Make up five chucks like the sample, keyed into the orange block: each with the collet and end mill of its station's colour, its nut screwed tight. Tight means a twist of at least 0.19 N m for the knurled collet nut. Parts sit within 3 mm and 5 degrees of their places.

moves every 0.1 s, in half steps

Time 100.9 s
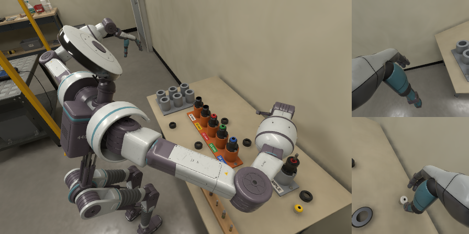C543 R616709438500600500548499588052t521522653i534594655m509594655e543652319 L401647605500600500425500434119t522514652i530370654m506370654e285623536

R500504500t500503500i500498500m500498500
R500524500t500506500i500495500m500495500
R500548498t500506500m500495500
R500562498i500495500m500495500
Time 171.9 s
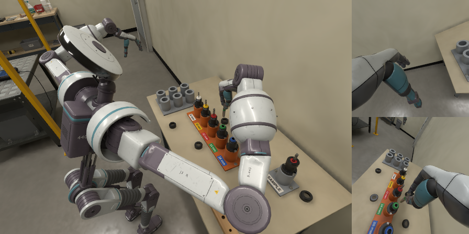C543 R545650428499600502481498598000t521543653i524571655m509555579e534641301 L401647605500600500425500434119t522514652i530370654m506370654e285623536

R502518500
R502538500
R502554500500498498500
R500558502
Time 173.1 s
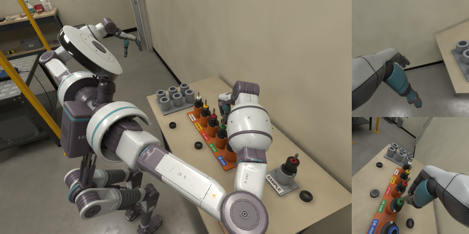C543 R545669428500600502480498598001t522543653i524571655m509556579e530641296 L401647605500600500425500434119t522514652i530370654m506370654e285623536

R502504500
hold
R500500500
hold
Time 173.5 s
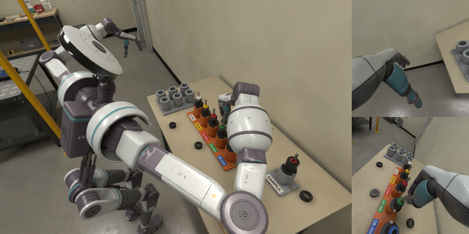C543 R546670428500600502480498598001t522543653i524572655m509556578e530641296 L401647605500600500425500434119t522514652i530370654m506370654e285623536

hold
R500510500
R500522500
R500530500
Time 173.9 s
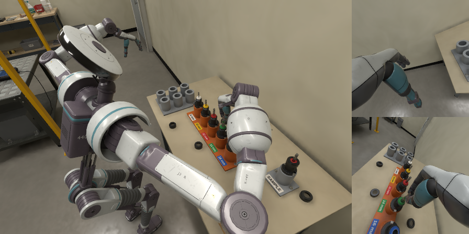C543 R545672428500600502480498598001t522543653i524572655m509556578e530641295 L401647605500600500425500434119t522514652i530370654m506370654e285623536

R500530500
R500524500
R500518500
R500512500
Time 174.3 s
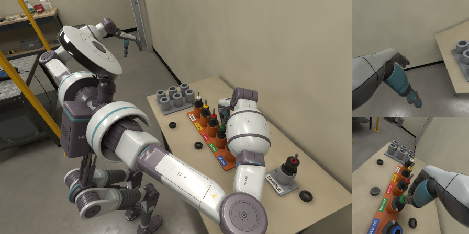C543 R546677428500600502480498598001t522543653i524572655m509556578e529641294 L401647605500600500425500434119t522514652i530370654m506370654e285623536

R500508500
hold
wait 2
Rt501506498i501494498
R500498500t500501500i500499500
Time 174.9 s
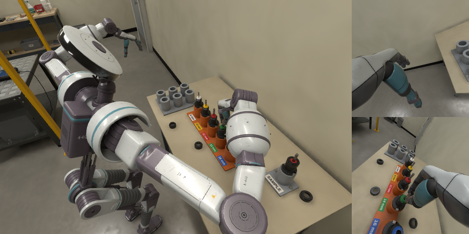C543 R546678428500600502480498598001t522543653i524572655m509556578e529641294 L401647605500600500425500434119t522514652i530370654m506370654e285623536

R500496500t500499500i500501500
R500492500
R500468500t500499500i500501500
R497444494500496500500
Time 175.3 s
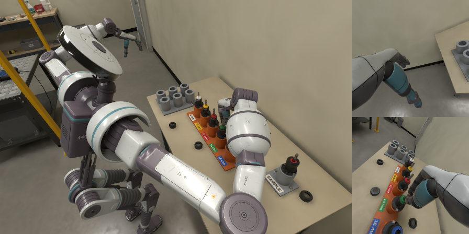C543 R546676428500600502480498598004t522541654i524574655m509556578e529641294 L401647605500600500425500434119t522514652i530370654m506370654e285623536

R489440469500482500500t500495500i499505500m500500501
R479456439500466500500t500492500i499508500m500500502
R469486412498456500500t500490500i499511500m500498508
R465512398498454500500t500490500i499511500m500498510
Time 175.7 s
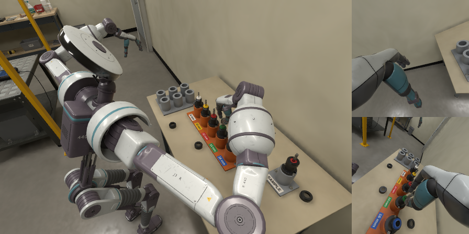C543 R542667417501600502460499592015t521534654i523582655m509555582e524634288 L401647605500600500425500434119t522514652i530370654m506370654e285623536

R464528395498454502500m500500506
R464534395498456502500m499502504e434420446
R464538395498458502500m499500505e435432454
R464540395498458500500
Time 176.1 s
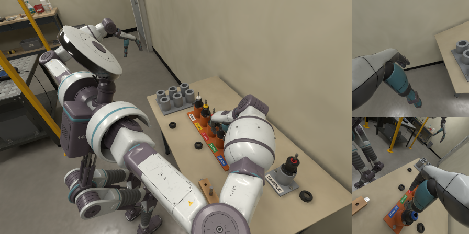C543 R534673395501600502434499575025t521527653i522589655m508555590e510616276 L401647605500600500425500434119t522514652i530370654m506370654e284623536

R464540395496458501500m500500502
R464538395496458501500m500500501
R464540395496456503500
R462542397496456503500
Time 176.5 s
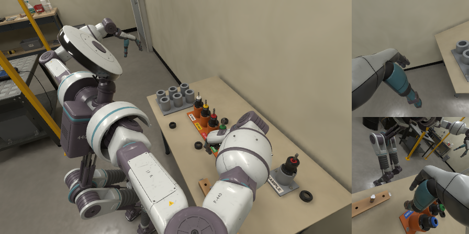C543 R527681374501600502414499551025t521527654i523589655m508554593e497605270 L401647605500600500425500434119t522514652i530370654m506370654e285623536

R465548398496456501500
R467552402498458500500
R472556419498462500500
R480556442496468501500
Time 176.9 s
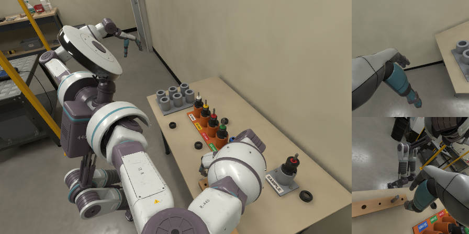C543 R520692354500600503403500524025t521527654i523589655m508554593e489598267 L401647605500600500425500434119t522514652i530370654m506370654e285623536

R489540469496480501500
R496520490498490500500
R500508498
hold
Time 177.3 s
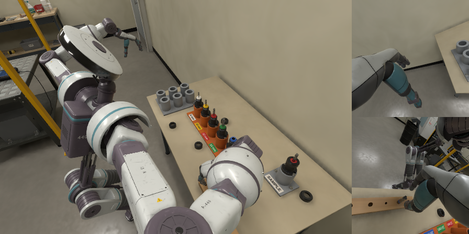C543 R519697351500600502401500515025t521527654i523589655m508554593e490598267 L401647605500600500425500434119t522514652i530370654m506370654e285623536

hold
hold
R500522498498500500500t500503500i500497500
R500542498t500506500i500493500
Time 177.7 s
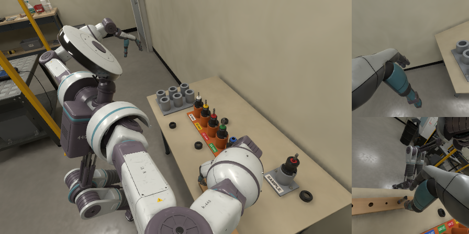C543 R518699350500600501401500515024t521527654i523589655m508554593e491598267 L401647605500600500425500434119t522514652i530370654m506370654e285623536

R500552498498502500500
R502548498t500501500i500497500
R500532498t500505499i501494499m500500499
R500514500t500502500i500499500m501500500
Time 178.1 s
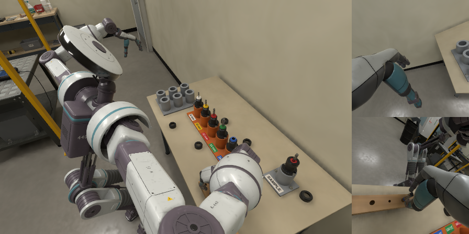C543 R519708350500600500401500516015t522532653i523582655m508554593e494601269 L401647605500600500425500434119t522514652i530370654m506370654e285623536

Rm500500501
Rm500500501
hold
hold
Rt500504500i501495500
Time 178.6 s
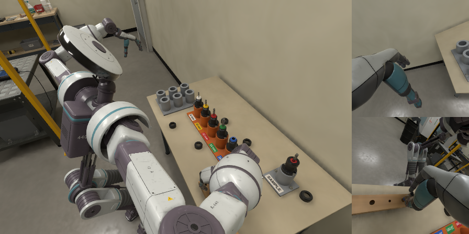C543 R519709350500600500401500516014t522534654i523582655m509554593e495601269 L401647605500600500425500434119t522514652i530370654m506370654e285623536

Rt500506500i501494500
Rt500506500i501493500
Rt500505500i501494500
Rt500505500i501494500
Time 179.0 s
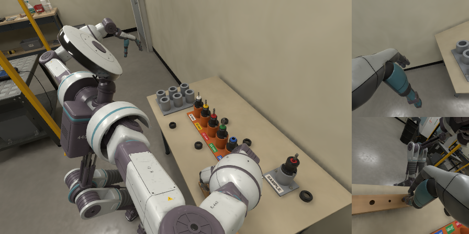C543 R519709350500600500401500516004t522540654i524574656m509554593e495601269 L401647605500600500425500434119t522514652i530370654m506370654e285623536

Rt500501500i500498500
Rt500506498i500494498m500500498
Rt501512496i502489496m500499496
Rt501516495i502485495
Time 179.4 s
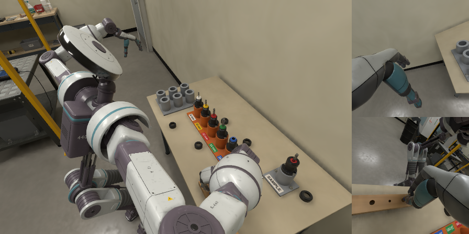C543 R519709350500600500401500516001t521542653i524573655m509554590e495601269 L401647605500600500425500434119t522514652i530370654m506370654e285623536

Rm500500496
Ri502485495m500500496
Rm500500496
R500488500m500500496
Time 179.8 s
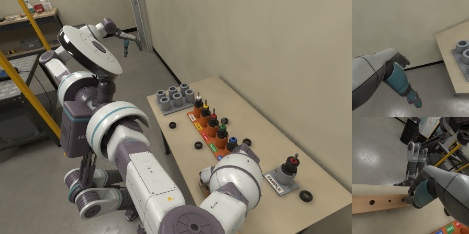C543 R518709350500600500401500516001t521542653i524572655m509554586e495601269 L401647605500600500425500434119t522514652i530370654m506370654e285623536

R500470500
R500456500m500500496
R502448502500502500500e478490490
R508440513500512500500t503515496m500500497
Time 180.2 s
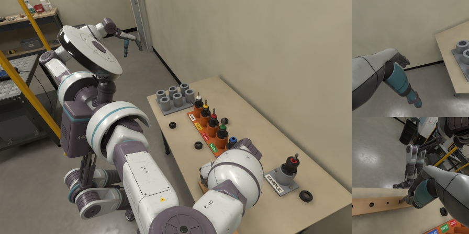C543 R519699350500600500402500517001t521542653i524572655m509554581e491599268 L401647605500600500425500434119t522514652i530370654m506370654e285623536

R519432531500524500500m500501497
R530426548500534500500
R538424558500538500500
R541426564500540502500
